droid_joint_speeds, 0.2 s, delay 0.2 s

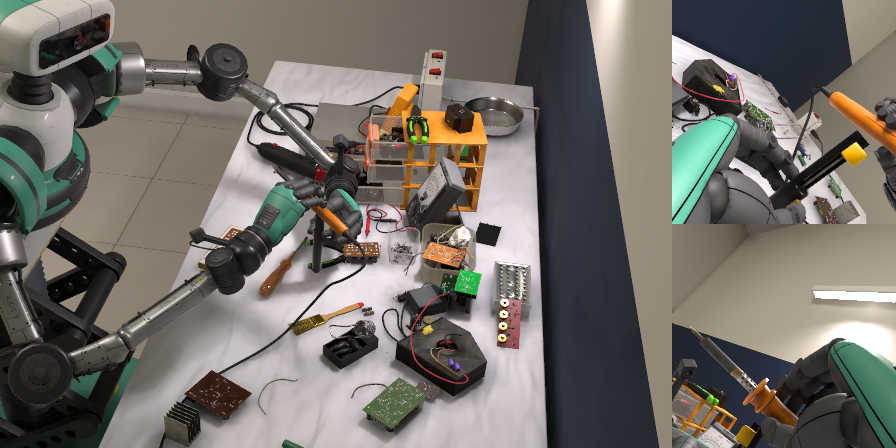R joints 45 37 -40 109 -47 13 98, 570 23 217, 50 77 -38, 18 34 92, 13, tips 19 36 123, 20 65 127, 4 62 126, -11 59 121, -27 58 110. L joints 95 37 -115 62 24 63 145, 591 63 119, -50 -87 -4, -87 50 -1, 17, tips 15 -30 124, 24 -63 125, 6 -61 124, -10 -42 58, -22 -41 53. Torso joints 154. Base. Camera 787 -1329 1181, -10 80 -59, 99 15 4

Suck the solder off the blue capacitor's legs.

[0.19, -0.17, -0.17, -0.20, -0.05, -0.06, -0.02, 1.00, 0.000, 0.000, 0.000, 0.000, 0.000, 0.000, 0.000, 0.000, 0.000, 0.000, 0.000, 0.000, 0.000, 0.000, 0.000, -0.02, 0.00, 0.00, -0.02, 0.00, 0.01, 0.00, 0.98, 0.000, 0.000, 0.000, 0.000, 0.000, 0.000, 0.000, 0.000, 0.000, 0.000, 0.000, 0.000, 0.000, 0.000, 0.000, 0.000, 0.000, 0.000, 0.00]
